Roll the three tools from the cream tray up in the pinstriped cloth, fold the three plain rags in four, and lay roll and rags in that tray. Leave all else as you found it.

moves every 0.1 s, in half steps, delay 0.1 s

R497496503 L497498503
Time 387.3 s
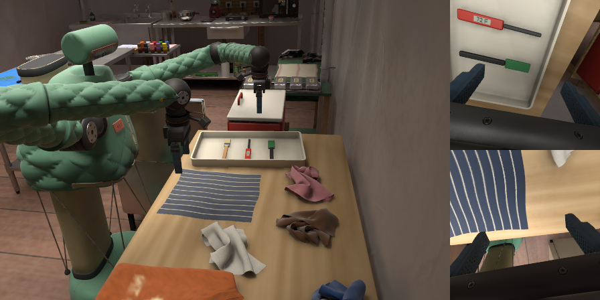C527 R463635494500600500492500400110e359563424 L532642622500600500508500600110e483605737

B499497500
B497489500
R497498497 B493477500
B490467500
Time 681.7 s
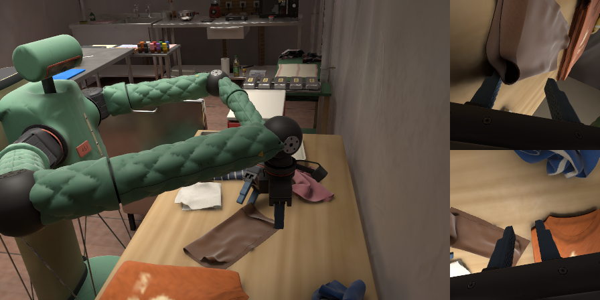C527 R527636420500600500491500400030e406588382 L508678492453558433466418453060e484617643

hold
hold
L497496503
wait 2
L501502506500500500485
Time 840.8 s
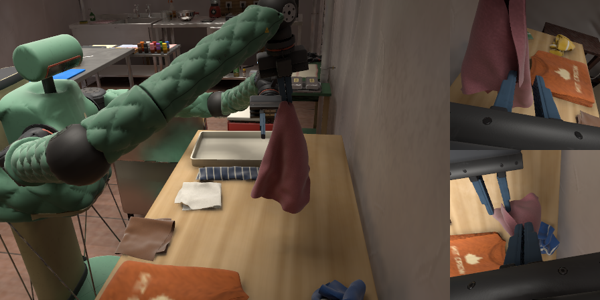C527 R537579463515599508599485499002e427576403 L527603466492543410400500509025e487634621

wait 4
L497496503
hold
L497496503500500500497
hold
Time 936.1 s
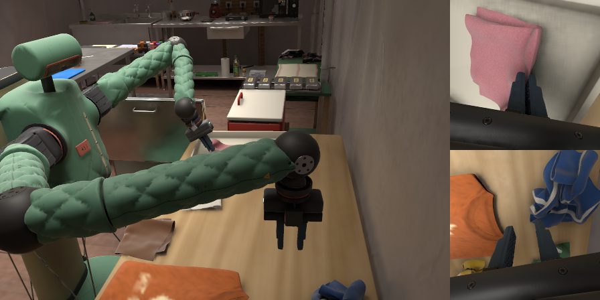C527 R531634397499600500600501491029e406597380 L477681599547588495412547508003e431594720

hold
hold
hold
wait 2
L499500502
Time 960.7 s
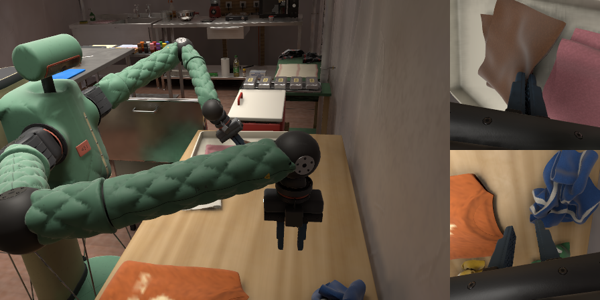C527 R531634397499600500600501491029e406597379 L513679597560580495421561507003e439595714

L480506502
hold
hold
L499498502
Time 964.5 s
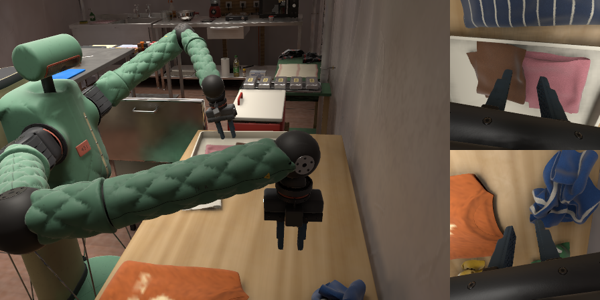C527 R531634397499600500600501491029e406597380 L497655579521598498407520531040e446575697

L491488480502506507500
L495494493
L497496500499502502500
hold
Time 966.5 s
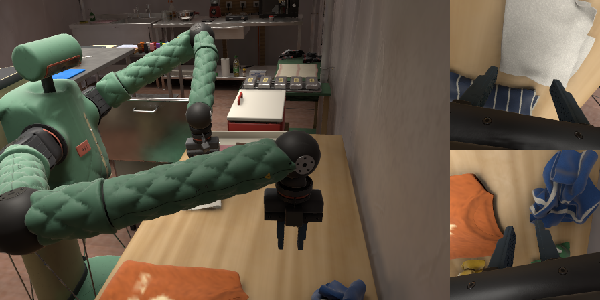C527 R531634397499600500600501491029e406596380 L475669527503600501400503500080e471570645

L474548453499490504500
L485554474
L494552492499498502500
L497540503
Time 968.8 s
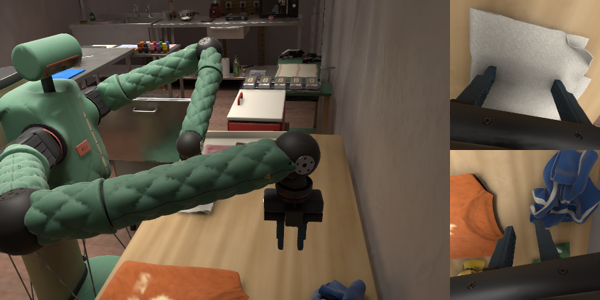C527 R531634397499600500600501491029e406596380 L466685513500600500402500520080e478580629

L476500475498530499500
L478500479500528500500
L486500488
L494500498498506499500
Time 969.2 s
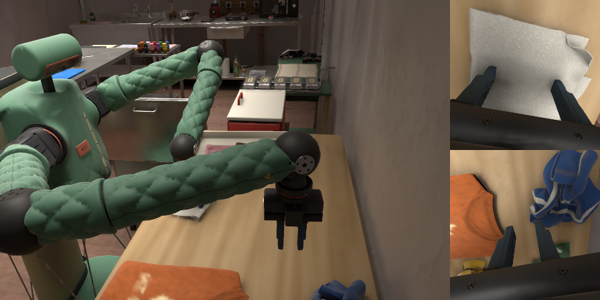C527 R531634397499600500600501491029e406596380 L462686509499600500407499538080e479582625

L497500500
hold
L496500499500502500500
L489500488501514498500
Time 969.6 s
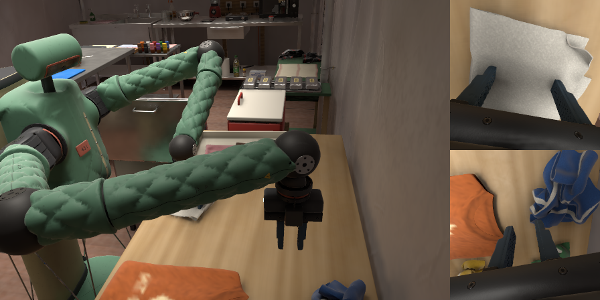C527 R531634397499600500600501491029e406596380 L462685509500600500408500539080e479582625

L480500478501526498500
L475500471501532498500
L473500473498534499500
L475500474498534499500
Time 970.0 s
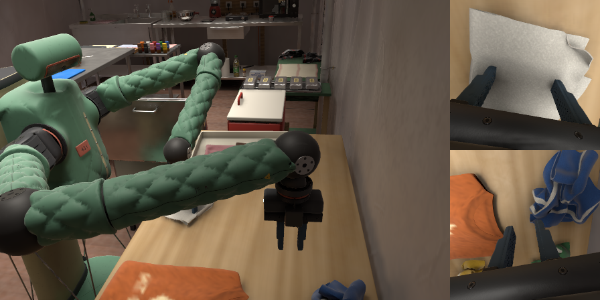C527 R531634397499600500600501491029e406596379 L458685504500600501417500556080e480583619

L473500473500534500500
L473500473500532500500
L475500474498532499500
L473500473498534499500
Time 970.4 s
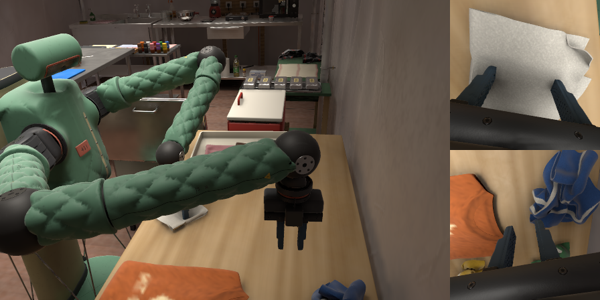C527 R531634397499600500600501491029e406596380 L452685497500600501435500576080e481586611

L473500473500532500500
L473500473499532502500
L473500473497532500500
L475500474498534499500
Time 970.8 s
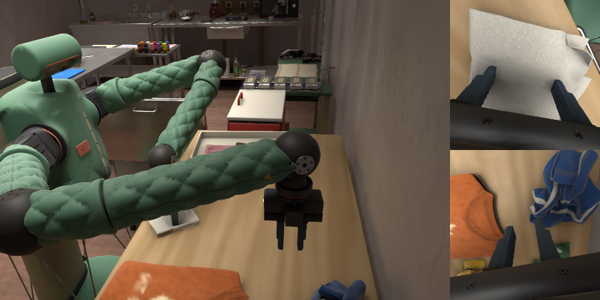C527 R531634397499600500600501491029e406596380 L447685491500600500455500589080e481588605

L473500473500534500500
L475500471500534500500
L476500472498532499500
L475500474498532499500
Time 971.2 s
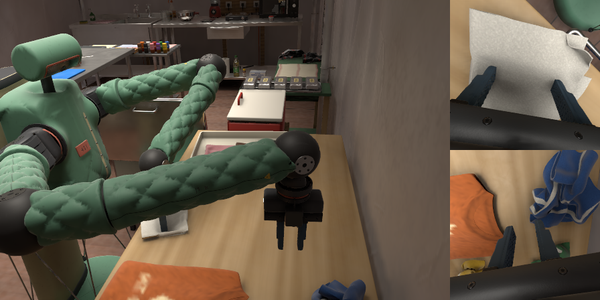C527 R531634397499600500600501491029e406596380 L442686485500600501479499598080e481590598

L473500473500532500500
L473500473499534502500
L473500473497534500500
L475500474498532499500
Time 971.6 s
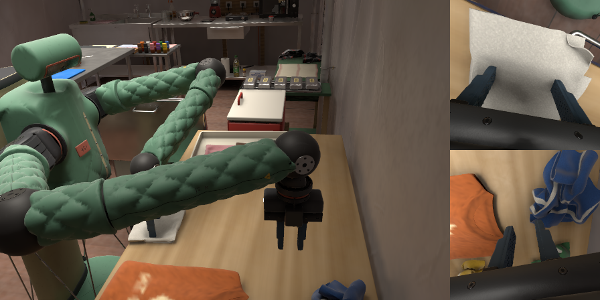C527 R531634397499600500600501491029e406596380 L436685479500600500503500600080e480593591

L475500474500530500497
L484500484500518500496
hold
L499500502497500500503
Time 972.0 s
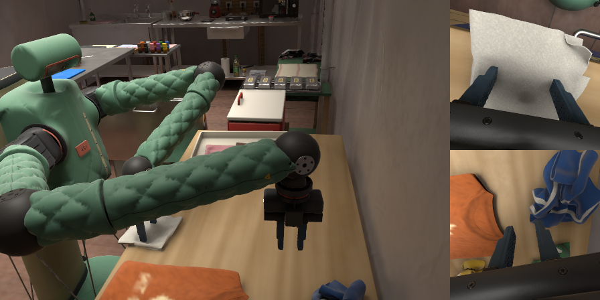C527 R531634397499600500600501491029e406596380 L433686475500600501517499598076e480594586

hold
hold
hold
hold
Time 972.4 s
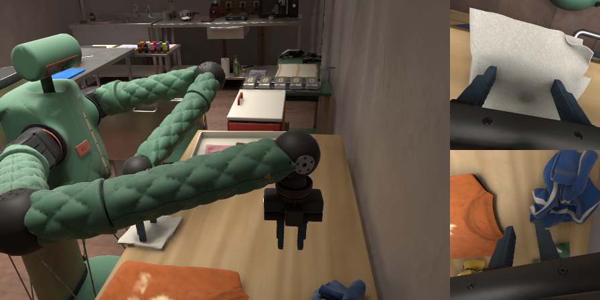C527 R531634397499600500600501491029e406596380 L433685475500600500517500599079e480594587

L499500502500500500500
hold
hold
L497488503500498500500
L495476503498494499500
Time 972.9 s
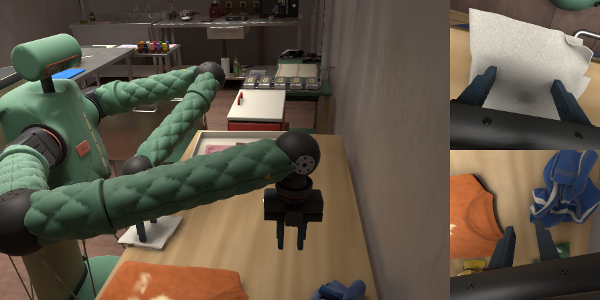C527 R531634397499600500600501491029e406596380 L433685475500600501517499599079e480594587

L493460505498488499500
L492450504498482499500
L490456502497476497500
L487470503495470496500
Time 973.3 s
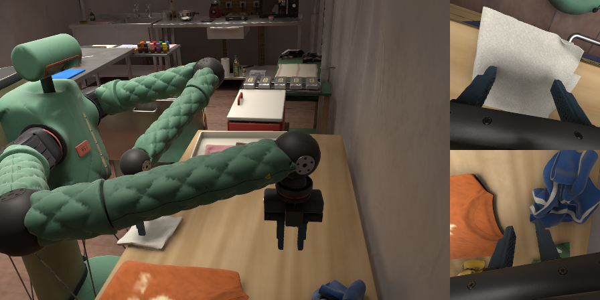C527 R531634397499600500600501491029e406596380 L432677476501600500506500600079e478588588

L489480504495468493500
L488484505495466493500
L486486504495468493500e489474491
L487486503495466493500e487474487
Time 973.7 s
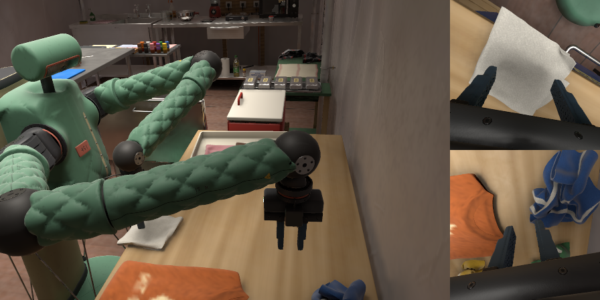C527 R531634397499600500600501491029e406596380 L430674476505600497485503599079e477583588

L487488503497466495500
L486490504497468495500
L486492504495468493500
L489492504495468493500
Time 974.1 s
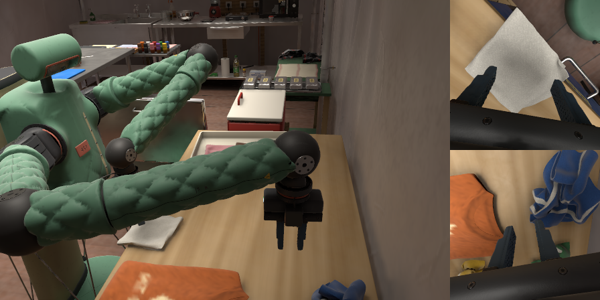C527 R531634397499600500600501491029e406596380 L428672476510599496461507592079e474576586

L489494504495468493500
L486496504495468493500
L486496504494468492500
L487496503492468491500
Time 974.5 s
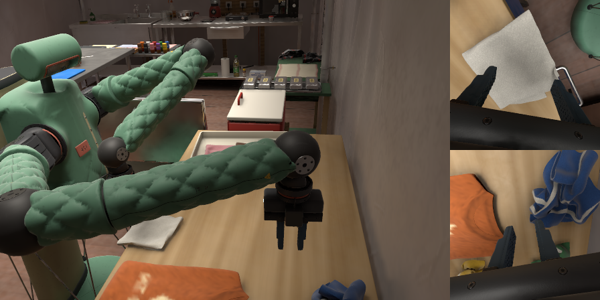C527 R531634397499600500600501491029e406596380 L425671477517598496438514577079e470570582

L487498503489470491500
L487500503488470490500e486482483
L489504504488470490500e484482479
L486504504488472490500
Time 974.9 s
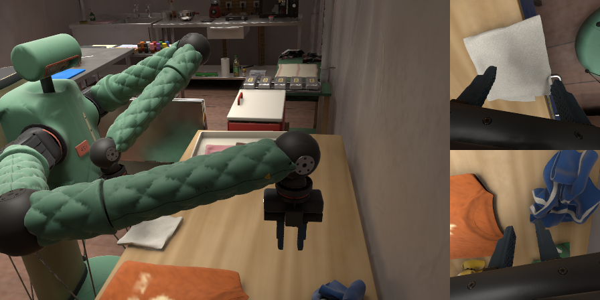C527 R531634397499600500600501491029e406596380 L423671477525596493423525559079e466564579

L488506505488470490500
L489508504488470490500
L489510504488470490500
L488510505488470490500
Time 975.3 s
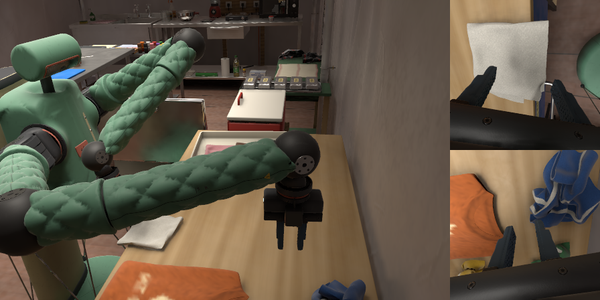C527 R531634397499600500600501491029e406596380 L421673477533594491415534541079e463562575

L489510504489472491500
L489508504492478491500
L493506505495484493500
L495504503497490497500
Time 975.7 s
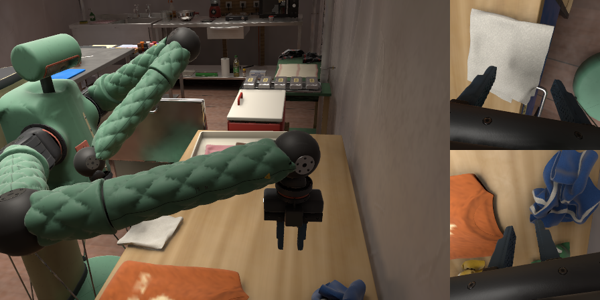C527 R531634397499600500600501491029e406596380 L419676478542591492412542520079e460560569

L497500503498496499500
hold
hold
hold
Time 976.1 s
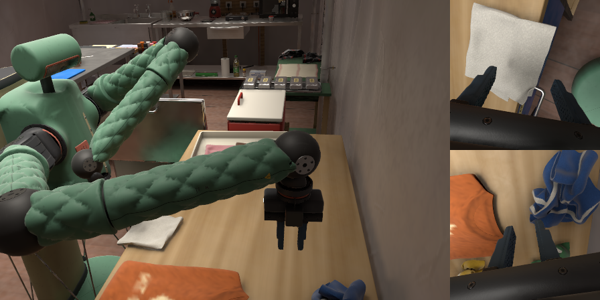C527 R531634397499600500600501491029e406596380 L419677478543590492412544516079e459560567

L497500500498500496500
L497504500496500492496
L494510501497502485500
L496512502498502480500
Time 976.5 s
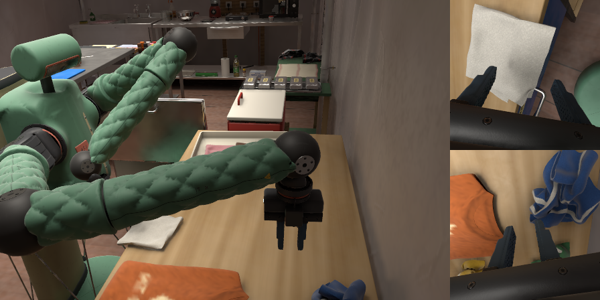C527 R531634397499600500600501491029e406596380 L418678478549587491415550515075e456559564

L497508500497500485500e497516472
Le525542498
Le541558510
Le542562512
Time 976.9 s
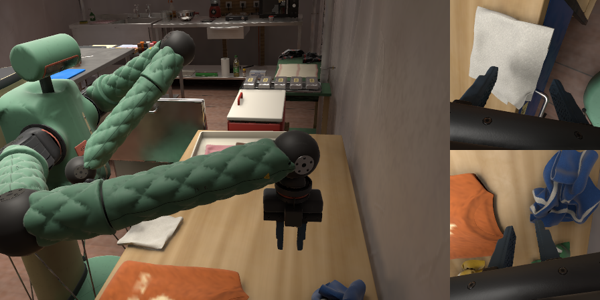C527 R530634397500600500600501491029e406596380 L418679478554583490418555515075e457561561

Le541564510
Le538566511
Le535566511
L497500500500500497495e534564510
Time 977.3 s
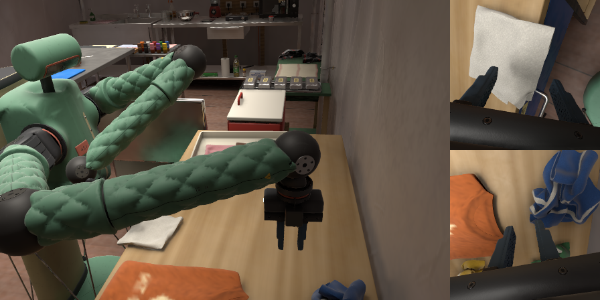C527 R530634397499600500600501491029e406596380 L418679478554583490418555515075e466577564

L499508502497502487500e519558490
L502520501495502475480e497532463
L504524501494502469500e480508449
L506520499495500472495e474500450
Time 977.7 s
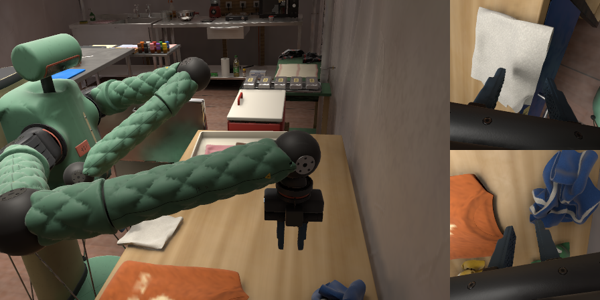C527 R531634397499600500600501491029e406596380 L419683478566574487427567514055e466583558

L504514501495500481500e481498466
L503508503497500487500
L503502503
hold
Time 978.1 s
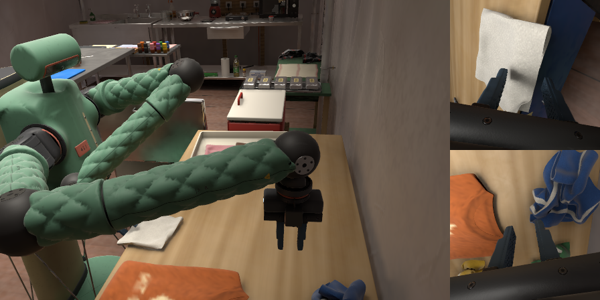C527 R531634397499600500600501491029e406596380 L420686478573567485434574513050e463582552

hold
hold
hold
L497498503500500500492
hold
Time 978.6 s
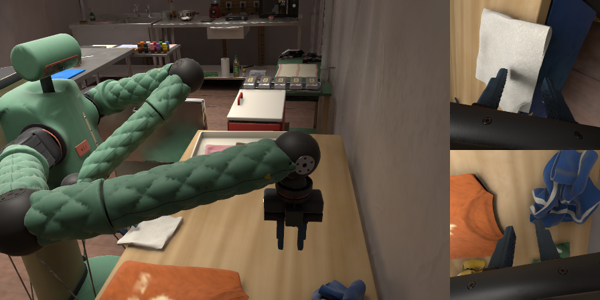C527 R531634397499600500600501491029e406596380 L420686477573567485434574513050e463582552

hold
hold
L499498502500500500491
hold
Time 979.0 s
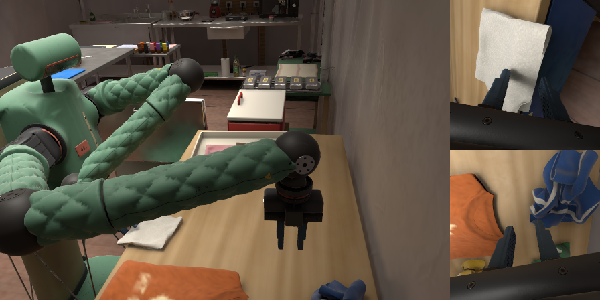C527 R531634397499600500600501491029e406596380 L420686478573567485434574513042e463582552

L499496502500500500492
hold
hold
hold
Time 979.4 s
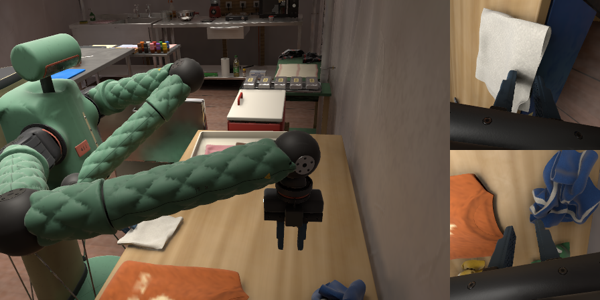C527 R531634397499600500600501491029e406596380 L420686478573567486434574513025e463582552

L496498502498500499490
L496498502498500499490
L499498502500500500500
hold
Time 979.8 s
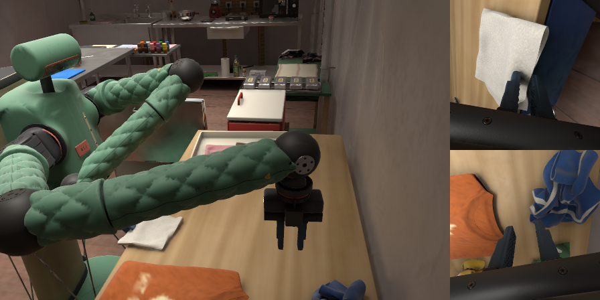C527 R531634397499600500600501491029e406596380 L420686478573567485434574513015e462582552

hold
L497498503500500500493
hold
L499496502500500500495
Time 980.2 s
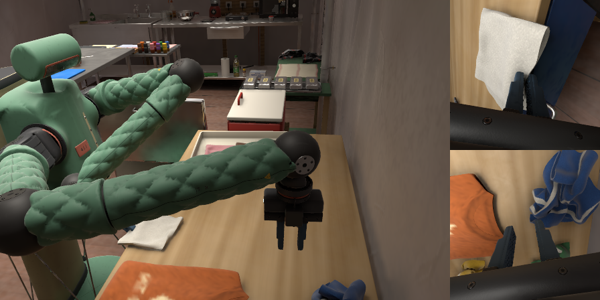C527 R531634397499600500600501491029e406596380 L420686478573567485434574513006e463582552

hold
hold
hold
L497496500
